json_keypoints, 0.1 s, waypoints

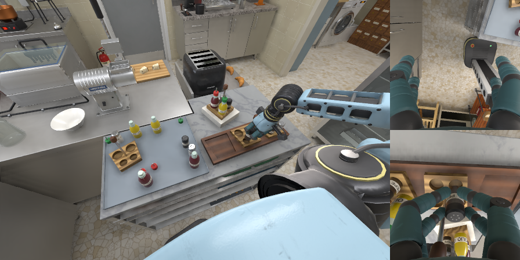R 307 -443 117, 17 -1 -99, 8 100 0, 7, tips 18 -13 128, 19 10 128, -19 21 131, -19 -21 131. L 358 359 356, 0 0 -100, 0 -100 0, 112, tips 19 66 131, 19 -66 131, -19 -66 131, -19 66 131. Base. Head -30 52. Camera 118 -38 613, 53 -31 -79, -50 -87 0
{"right": {"points": [287.3, -441.9, 235.5, 306.2, -456.9, 117.2, 308.4, -429.9, 117.2], "thumb": [18.4, -13.0, 128.3], "index": [18.6, 10.4, 127.5], "middle": [-18.6, 21.5, 130.8], "ring": [-18.6, -21.3, 130.6]}, "left": {"points": [358.2, 359.0, 476.1, 357.9, 293.1, 356.2, 358.0, 424.8, 356.1], "thumb": [18.6, 66.1, 131.0], "index": [18.6, -66.1, 131.0], "middle": [-18.6, -66.1, 131.0], "ring": [-18.6, 66.1, 131.0]}, "base": [0.0, 0.0, 0.000], "head": [-0.522, 0.909]}

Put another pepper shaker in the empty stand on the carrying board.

{"right": {"points": [286.7, -441.1, 222.8, 306.0, -456.0, 104.5, 308.0, -429.8, 104.5], "thumb": [18.4, -13.5, 128.5], "index": [18.6, 10.4, 127.6], "middle": [-18.6, 9.0, 127.0], "ring": [-18.6, -9.0, 127.1]}, "left": {"points": [357.0, 359.7, 476.3, 357.0, 293.7, 356.4, 357.0, 425.4, 356.3]}, "base": [0.0, 0.2, 0.000], "head": [-0.508, 0.902]}
